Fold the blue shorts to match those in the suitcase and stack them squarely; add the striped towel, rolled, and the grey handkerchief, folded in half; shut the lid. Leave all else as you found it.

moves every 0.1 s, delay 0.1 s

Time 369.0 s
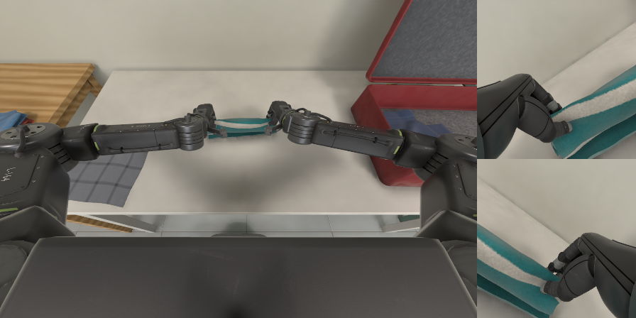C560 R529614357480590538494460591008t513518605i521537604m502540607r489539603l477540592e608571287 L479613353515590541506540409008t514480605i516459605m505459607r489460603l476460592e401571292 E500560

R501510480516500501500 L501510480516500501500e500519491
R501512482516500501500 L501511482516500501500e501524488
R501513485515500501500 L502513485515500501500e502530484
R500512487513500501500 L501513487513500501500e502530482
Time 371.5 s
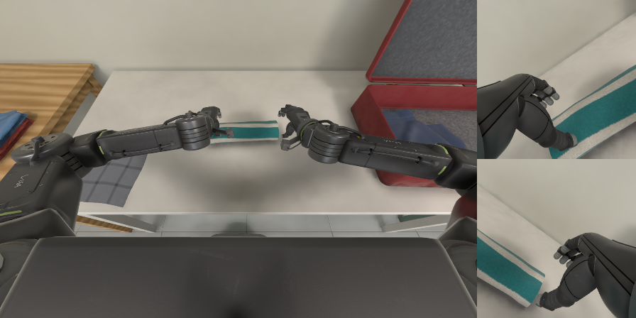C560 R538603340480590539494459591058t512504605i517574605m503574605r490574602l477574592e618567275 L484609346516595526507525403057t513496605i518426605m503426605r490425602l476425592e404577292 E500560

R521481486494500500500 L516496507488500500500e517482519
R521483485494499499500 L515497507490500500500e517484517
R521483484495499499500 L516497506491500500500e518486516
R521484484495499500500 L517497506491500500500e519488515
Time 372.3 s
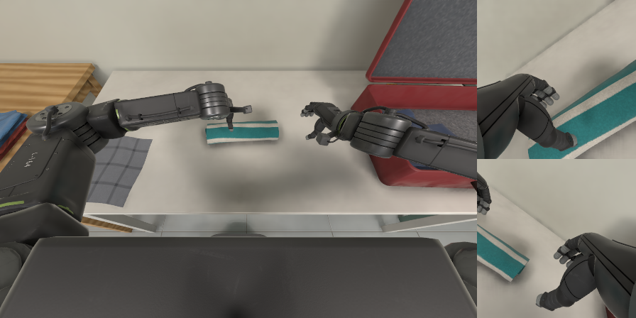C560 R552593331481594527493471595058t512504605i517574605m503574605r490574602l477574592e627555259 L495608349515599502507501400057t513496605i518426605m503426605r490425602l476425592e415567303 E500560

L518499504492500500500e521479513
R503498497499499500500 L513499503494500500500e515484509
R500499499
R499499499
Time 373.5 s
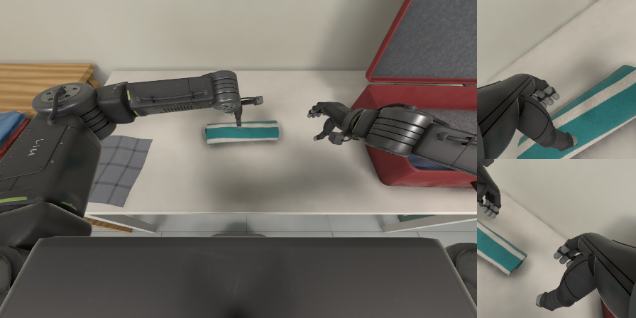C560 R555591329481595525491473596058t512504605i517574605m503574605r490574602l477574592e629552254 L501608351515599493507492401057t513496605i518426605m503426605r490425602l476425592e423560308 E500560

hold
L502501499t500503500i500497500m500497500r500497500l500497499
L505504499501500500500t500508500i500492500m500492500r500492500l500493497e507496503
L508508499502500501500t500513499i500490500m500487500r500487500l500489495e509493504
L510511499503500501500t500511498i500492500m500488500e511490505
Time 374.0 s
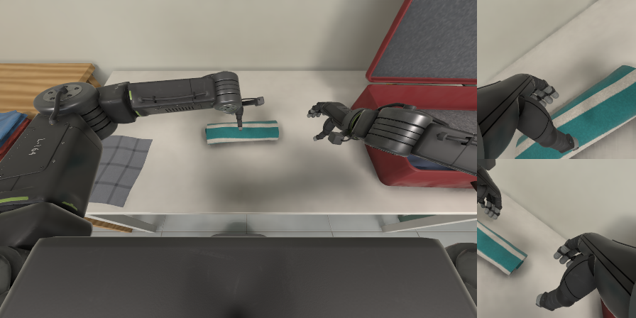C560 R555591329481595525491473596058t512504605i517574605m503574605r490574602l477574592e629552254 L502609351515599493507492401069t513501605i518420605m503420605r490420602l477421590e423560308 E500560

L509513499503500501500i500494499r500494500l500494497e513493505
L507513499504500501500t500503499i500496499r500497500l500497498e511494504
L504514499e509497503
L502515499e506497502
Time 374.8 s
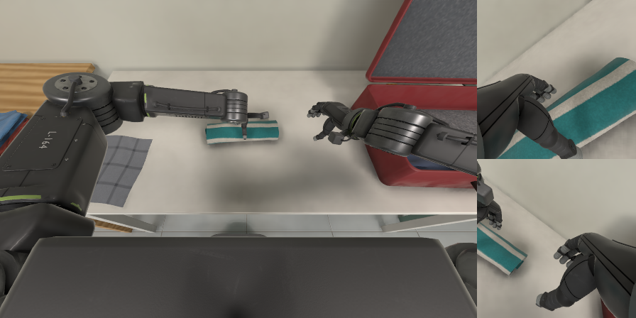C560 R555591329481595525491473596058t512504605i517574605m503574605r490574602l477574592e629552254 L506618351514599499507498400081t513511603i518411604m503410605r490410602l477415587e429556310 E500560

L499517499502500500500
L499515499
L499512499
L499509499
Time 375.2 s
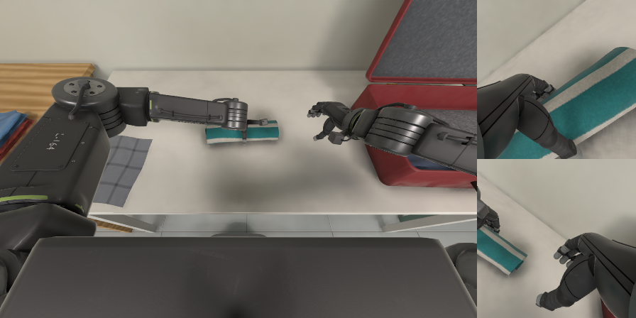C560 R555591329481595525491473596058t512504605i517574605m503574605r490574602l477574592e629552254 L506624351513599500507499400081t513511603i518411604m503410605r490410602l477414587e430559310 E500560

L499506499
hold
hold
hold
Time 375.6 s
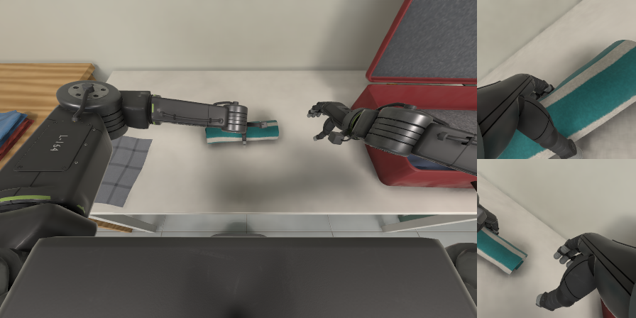C560 R555591329481595525491473596058t512504605i517574605m503574605r490574602l477574592e629552254 L506626351513599500507500400081t513511603i518411604m503410605r490410602l477414587e430560310 E500560

hold
Lt500495501i500505501m500502500r500502500l500502501
Lt500490501i500509501m500505500r500505500l500505502
Lt500490501m500505500l500505502
Lt500492500i500506500m500505500r500505500l500505502
Lt500493500i500506500m500505500r500505500l499506502
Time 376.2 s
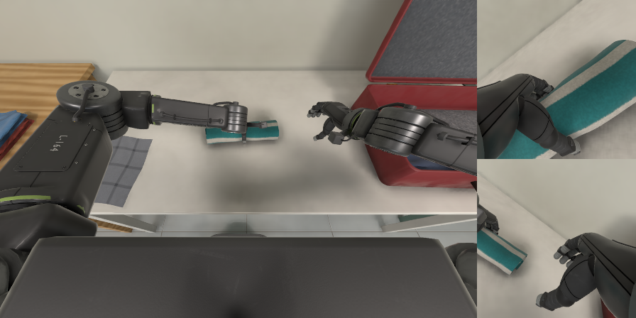C560 R555591329481595525491473596058t512504605i517574605m503574605r490574602l477574592e629552254 L506626351513599500507500400073t513502604i518419605m503415605r490414602l477420590e430560310 E500560

Lt500493500i500506500m500505500r500505500l499505501
Lt500493500i500506500m500505500r500505500l499504500
Lt500494500i500506500m500505500r500505500l499501499
Lt500494500i500506500m500505500r500505500l499500499
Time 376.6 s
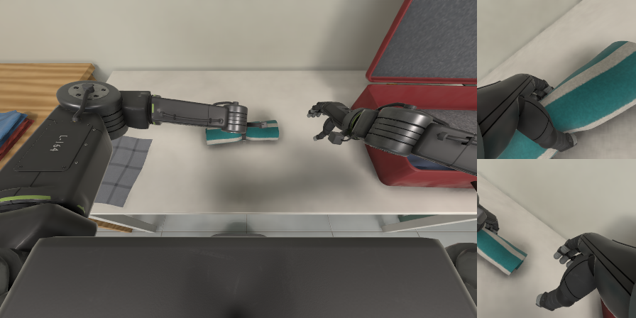C560 R555591329481595525491473596058t512504605i517574605m503574605r490574602l477574592e629552254 L506626351513599500507500400058t513494604i518425605m503421605r490421602l478430593e430560310 E500560

Lt500495500i500506500m500505500r500505500l499499499
Lt500495500i500506500m500505500r500505500l499498498
Lt500495500i500505500m500505500r500505500
Li500505500m500505500r500505500l500494498
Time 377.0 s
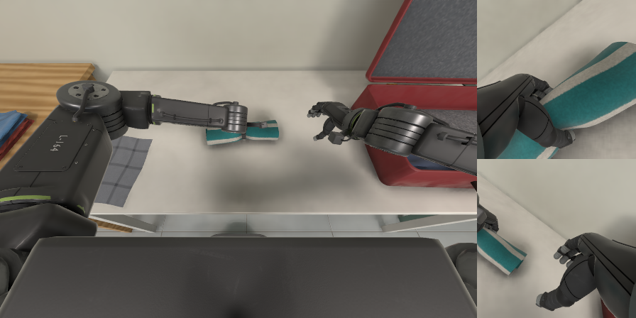C560 R555591329481595525491473596058t512504605i517574605m503574605r490574602l477574592e629552254 L506626351513599500507500400048t513490604i518432605m503427605r490427602l477431593e430560310 E500560

Lt500496500i500505500m500505500r500505500
Lt500496500i500505500m500505500r500505500
Li500505500m500505500r500505500
Lt500496500i500505500m500505500r500505500
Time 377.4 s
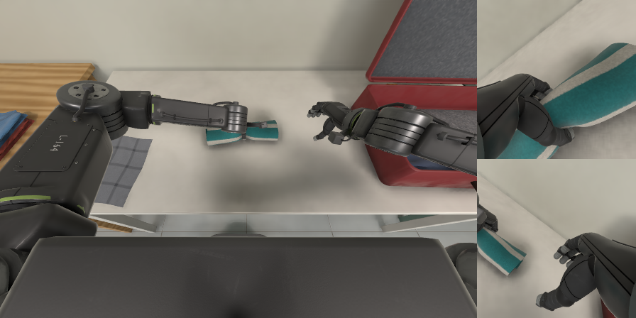C560 R555591329481595525491473596058t512504605i517574605m503574605r490574602l477574592e629552254 L506626351513599500507500400041t513488604i518436605m503433605r490432602l477425591e430560310 E500560

Li500505500m500505500r500505500
Lt500496500i500505500m500505500r500505500
Lt500495500i499506500m500505500r500505500
Lt499500500i499506500m500505500r500506500
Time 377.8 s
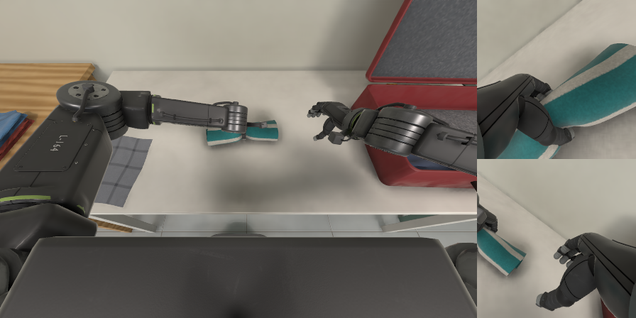C560 R555591329481595525491473596058t512504605i517574605m503574605r490574602l477574592e629552254 L506626351513599500507500400036t513488604i518439606m503438605r490437602l477425591e430560310 E500560

Li500507500m500506500r500506500
Li500508500m500506500r500506500
Lt500499500i500508499m500506499r500506499
Li500510499m500507499r500507499
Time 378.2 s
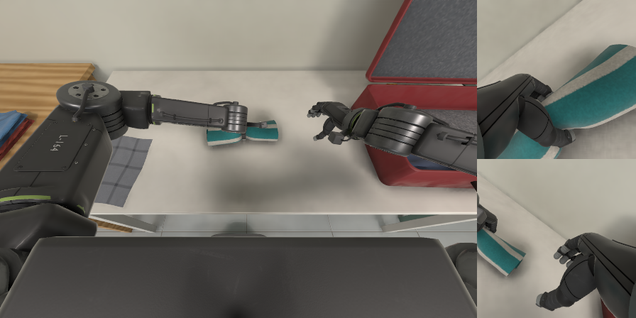C560 R555591329481595525491473596058t512504605i517574605m503574605r490574602l477574592e629552254 L506626351513599500507500400035t513491605i518444606m503443606r490443603l477425591e430560310 E500560

Lt500498500i500510499m500506499r500506499
Lt500498500i500509499m500506500r500505500
Lt500498500i500503499m500506500r500505500
Lm500506499r500506500
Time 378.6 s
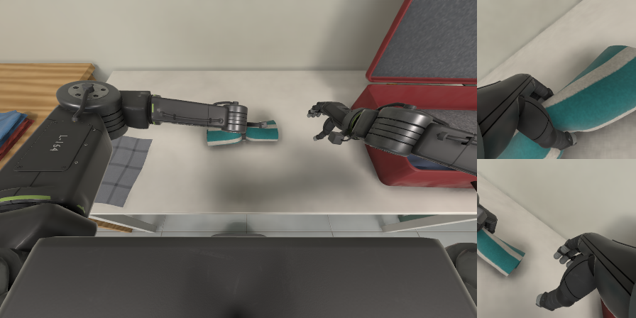C560 R555591329481595525491473596058t512504605i517574605m503574605r490574602l477574592e629552254 L506626351513599501507500400032t513495604i518450607m503449606r490449602l477425591e430560310 E500560

Lt500497500m500507499r500506499
Lm500507499r500507499
Lm501507499r500507499
Lm501508499r500506499
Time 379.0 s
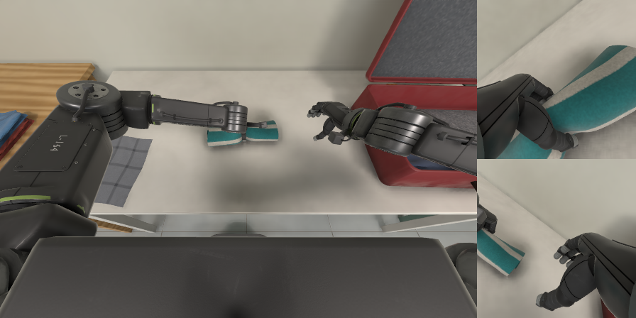C560 R555591329481595525491473596058t512504605i517574605m503574605r490574602l477574592e629552254 L505626351513599500507500400033t513497604i518450606m503453607r489454603l477425591e430560310 E500560

Lt499492500i499506498m501504498r500506499l500502501
Lt499486500i499508498m500504497
Lt499485500i499508498m500504497l500501500
hold
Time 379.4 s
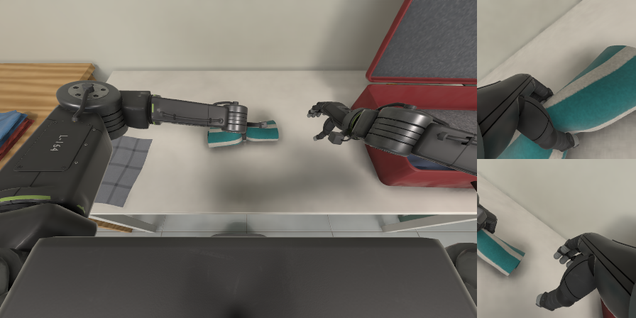C560 R555591329481595525491473596058t512504605i517574605m503574605r490574602l477574592e629552254 L505626351513599500507500400030t514497604i518453606m503456606r489458603l477425592e430560310 E500560

Li500506498r501503499
Lt499486500i500507498m501505499
L500498499501500500500t499486499l500501500
L500496499503501500500
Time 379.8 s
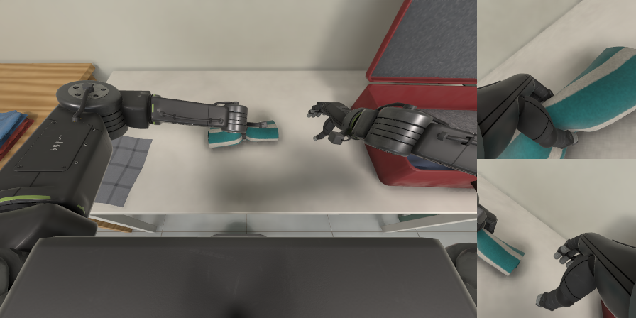C560 R555591329481595525491473596058t512504605i517574605m503574605r490574602l477574592e629552254 L506626351513599500507500400025t514494605i518454606m503458606r489460603l477426592e430560310 E500560

L500492499504501501500t499486499i499508498m500505498
L500487499504500503500t499486499m500505498l500501500
L500484499504500503500i500509497m500506498e505486503
L500483498504500503500t499486499e504483503
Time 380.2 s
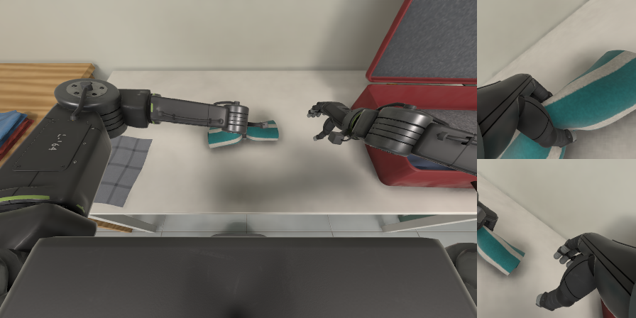C560 R555591329481595525491473596058t512504605i517574605m503574605r490574602l477574592e629552254 L506623351512599504506503400021t514491604i517456606m503459606r489460603l477428592e430559310 E500560

L500482498504500502500l500501500e504481503
L499482498504499502500t500486499m501505498e505480503
Re500500502 L499482499504499502500e506480501
L499483499504500502500l500501500e505480502
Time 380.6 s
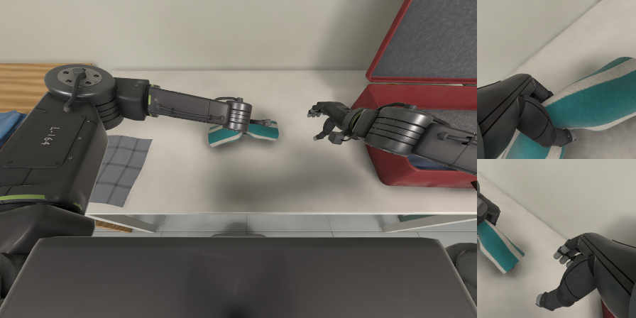C560 R555590329481595525491473596058t512504605i517574605m503574605r490574602l477574592e629552254 L506617351509599508506508401019t513491605i519458606m503460606r489460603l477429592e431553311 E500560

L499482499504500502500i498507498e504480501
R499500499 L499482499e506480501
L499482499503500502500t500486499i499508497e505479500
Re500500502 L500482499504500502500l500501500e507480501
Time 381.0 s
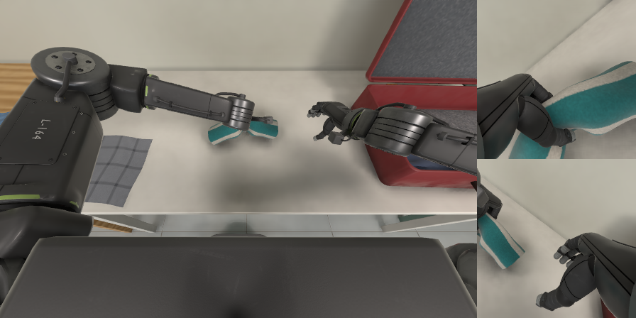C560 R555591329481595525491473596058t512504605i517574605m503574605r490574602l477574592e629552254 L506612351507599512506512401018t513491605i517458605m503460606r489460603l477430592e433547311 E500560

L500483499504500502500e507481500
L500482499504499502500i499507497e505478499
L499483499504499502500t500485498e506479499
L499483499504500502500e505479498
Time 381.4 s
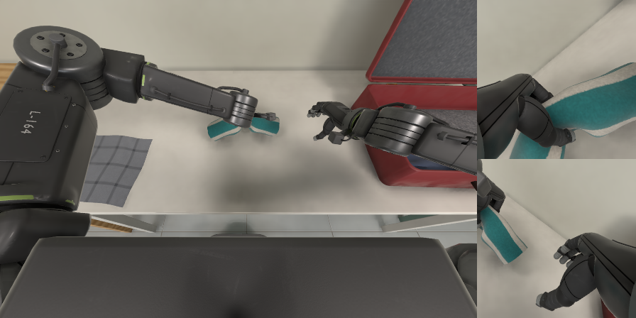C560 R555591329481595525491473596058t512504605i517574605m503574605r490574602l477574592e629552254 L506607351505599516506516402018t513491605i518459605m503461606r489460603l477431592e434540311 E500560

L499483499e506480498
L499485499503500501500e507482498
L499487499503500501500e507484498
L499491499e507486498
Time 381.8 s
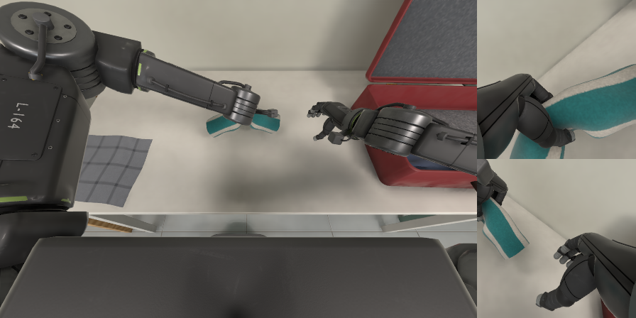C560 R555591329481595525491473596058t512504605i517574605m503574605r490574602l477574592e629552254 L506602351503598520506520402017t513490604i518459605m503461606r489460603l477431592e436534311 E500560

L499493499e505489498
Le504494499
hold
hold
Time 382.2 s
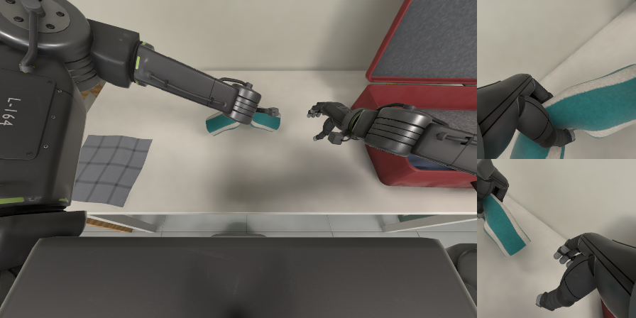C560 R555591329481595525491473596058t512504605i517574605m503574605r490574602l477574592e629552254 L506600351503598521506521402017t513490604i518459605m503461606r489460603l477431592e437530310 E500560

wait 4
L499498498501500500500
hold
hold
L499499499
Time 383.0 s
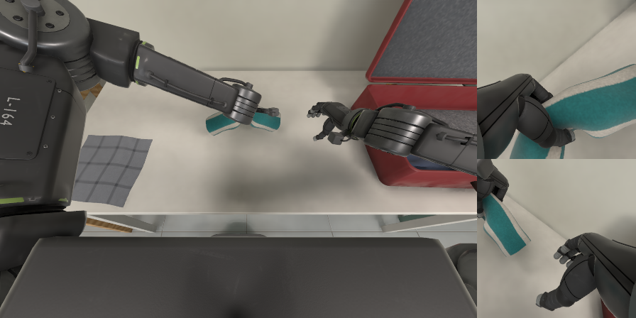C560 R555591329481595525491473596058t512504605i517574605m503574605r490574602l477574592e629552254 L506600351503598521506521402017t513490604i518459605m503461606r489460603l477431592e437530310 E500560

hold
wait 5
R499495499e500496501 L499495499e501496500
R499488499e500490501 L499488499e501489500
R499479499e500481501 L499479499e501481500
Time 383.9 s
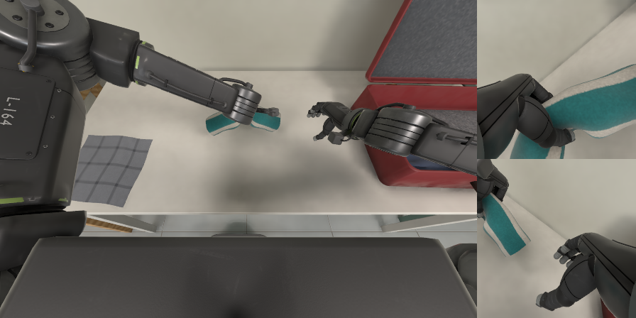C560 R555591329481595525491473596058t512504605i517574605m503574605r490574602l477574592e629552254 L506600351503598522506521402017t513490604i518460605m503461606r489460603l477431592e437530310 E500560

R499472499e500475501 L499471499e500474500
R499466499e500471501 L499466499e500470500
R499466499e500470501 L499466499e500469500
R499467499e500469501 L499467499e500469500
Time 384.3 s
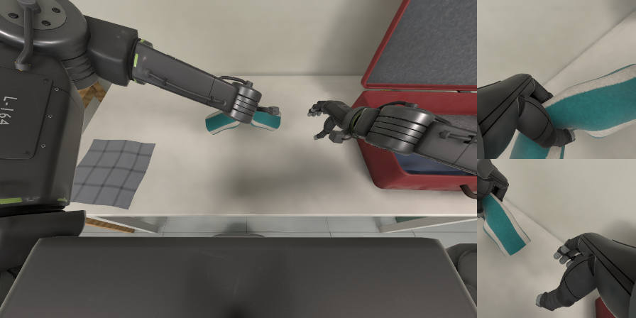C560 R555590329481595525491473596058t512504605i517574605m503574605r490574602l477574592e629553254 L506599351503598522506521402017t513490604i518460605m503461606r489460603l477431592e437530310 E500560

R499467499e500469501 L499467499e500469500
R499468499e500469501 L499467499e500469500
R499468499e500470501 L499468499e501470500
R499470499e500471501 L499470499e501471500
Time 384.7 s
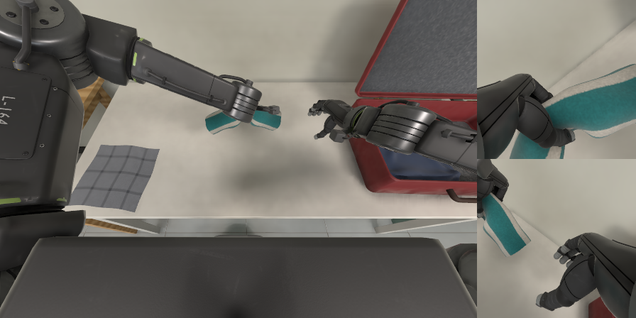C560 R555589329481595525491473596058t512504605i517574605m503574605r490574602l477574592e629553254 L506598351503598522506521402017t513490604i518460605m503461606r489460603l477431592e437530310 E500560

R499472499e500473501 L499472499e501473500
R499473499e500474501 L499473499e501474500
R499475499e500475501 L499475499e501476501
R499480498e500476501 L499480499e502478502
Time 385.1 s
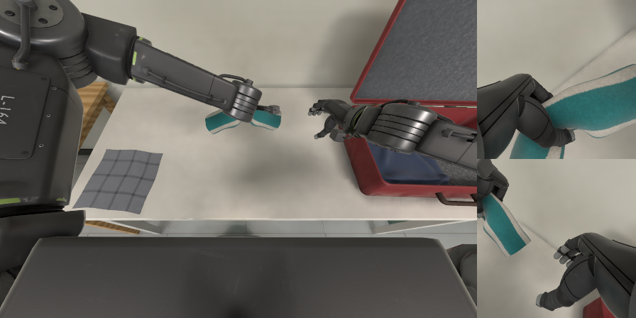C560 R555589329481595525491473596058t512504605i517574605m503574605r490574602l477574592e629552254 L506598351503598522506521402017t513490604i518459605m503461606r489460603l477431592e437529310 E500560

hold
hold
R499498499
L499498499
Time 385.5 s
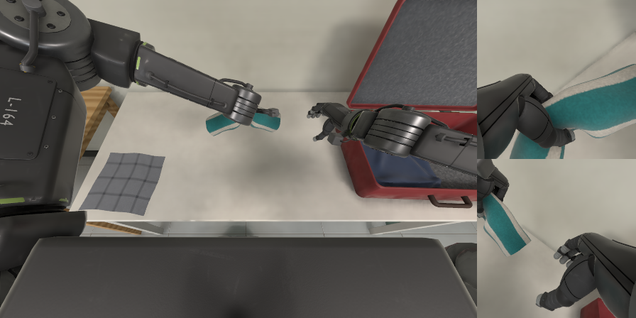C560 R555592329481595525491473596058t512504605i517574605m503574605r490574602l477574592e629552254 L506601351503598522506521402017t513490604i518459605m503461606r489460603l477431592e437530310 E500560

hold
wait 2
B501498499
B502493498
B503487496
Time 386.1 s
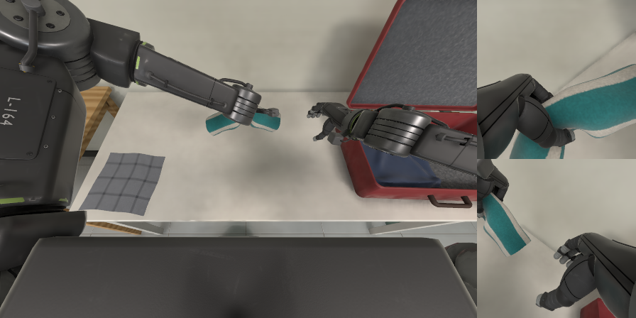C560 R555591329481595525491473596058t512504605i517574605m503574605r490574602l477574592e629552254 L506600351503598522506521402017t513490604i518459605m503461606r489460603l477431592e438530310 E500560

B504482493
B505477491
B506472490
B507467489
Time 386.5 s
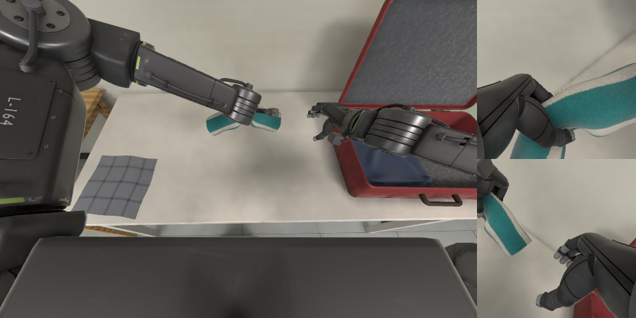C560 R555591329481595525491473596058t512504605i517574605m503574605r490574602l477574592e629552254 L506600351503598522506521402017t513490604i518459605m503461606r489460603l477431592e438530310 E500560

R500499499 B508463487
B509459485
B510454483
B511450482
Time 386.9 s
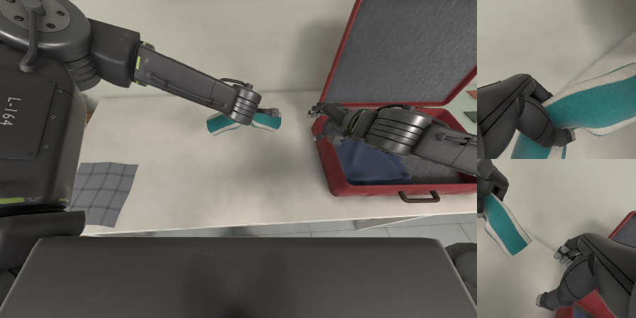C560 R555591329481595525491473596058t512504605i517574605m503574605r490574602l477574592e629552254 L506600351503598522506521402017t513490604i518459605m503461606r489460603l477431592e438530310 E500560

B511447481
B512445480
B512442479
B513439478
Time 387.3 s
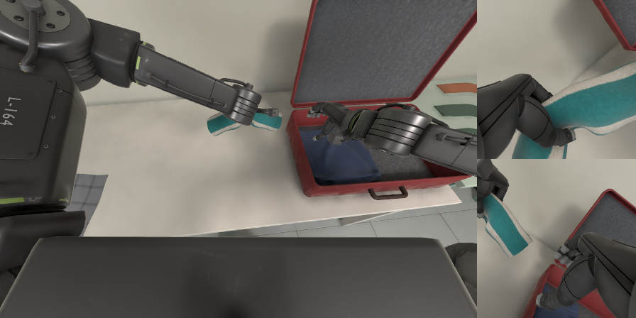C560 R555591329481595525491473596058t512504605i517574605m503574605r490574602l477574592e629552254 L506600351503598522506521402017t514490604i518459605m503461606r489460603l477431592e438530310 E500560

B513437478
B514436477
B514435477
B514435477
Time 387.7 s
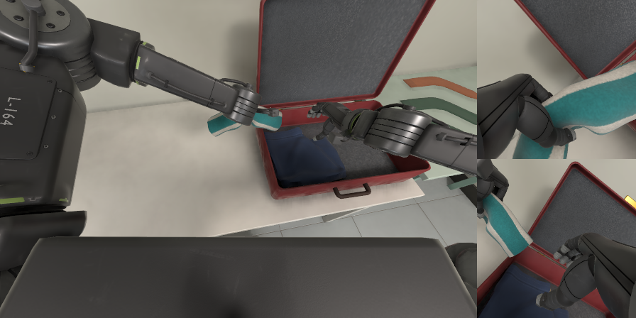C560 R555591329481595525491473596058t512504605i517574605m503574605r490574602l477574592e629552254 L506600351503598522506521403017t515490604i518459605m503461606r489460603l477431592e438530310 E500560

B513435477
B513435476
B513436477
B514437477
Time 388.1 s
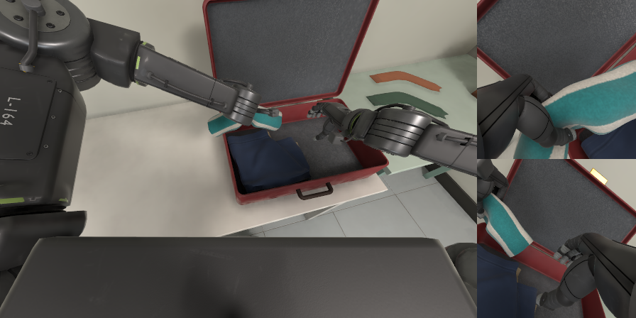C560 R555591328481595525491473596058t512504605i517574605m503574605r490574602l477574592e629552253 L506600351503598522506521403017t515490604i518459605m503461606r489460603l477431592e438530310 E500560

B513439478
B512441479
B512444480
B512447481
